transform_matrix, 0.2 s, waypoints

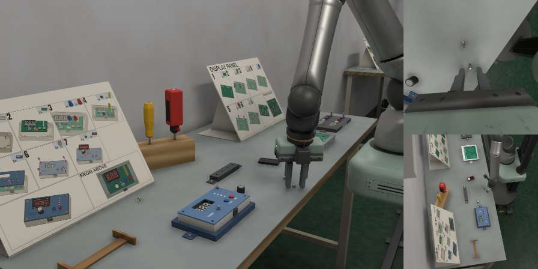R 240 281 20, 8 -11 -99, -80 -60 0, 26. Base. Camera -91 1180 422, 55 -79 -28, -82 -57 0
matrix: 0.592 -0.802 0.079 0.240 -0.794 -0.598 -0.113 0.281 0.138 0.004 -0.990 0.020; gripper: 0.026
base: 0.000 0.000 0.000

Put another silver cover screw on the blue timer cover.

matrix: 0.592 -0.802 0.080 0.239 -0.794 -0.597 -0.112 0.281 0.138 0.002 -0.990 0.015
